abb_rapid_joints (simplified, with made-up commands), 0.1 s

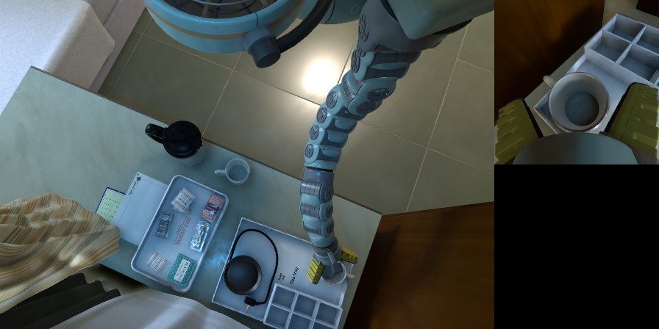R joints 18 5 12 15 68 -13 120, 660 -174 81, 78 6 -63, 8 -100 0, 87. Torso joints 704. Camera 468 -370 1074, -19 8 -98, 37 93 0
MoveAbsJ [17.9,5.1,12.0,14.7,67.7,-13.3,119.7], v10, fine, tool0;
g_MoveTo 87.1;
Set_torso [704.5];

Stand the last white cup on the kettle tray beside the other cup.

MoveAbsJ [16.8,1.6,18.0,19.4,67.9,-14.0,137.2], v300, fine, tool0;
g_MoveTo 86.6;
